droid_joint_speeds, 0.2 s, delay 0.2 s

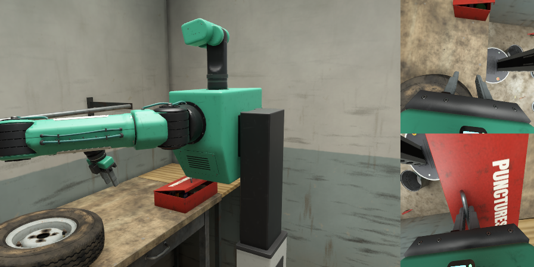R joints 73 75 -101 126 -109 73 -36, 397 -362 141, -4 -1 -100, 100 0 -4, 10. L joints 90 56 -102 123 -84 57 -31, 462 149 252, -3 -42 -91, -100 8 0, 41. Torso joints 835. Base. Camera -490 971 656, 53 -83 -17, -84 -54 -2

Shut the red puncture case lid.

[-0.08, 0.00, -0.03, -0.01, -0.10, -0.10, 0.03, 0.93, 0.00, 0.00, 0.00, 0.00, 0.00, 0.00, 0.00, 0.63, 0.000, 0.000, 0.000, 0.00]
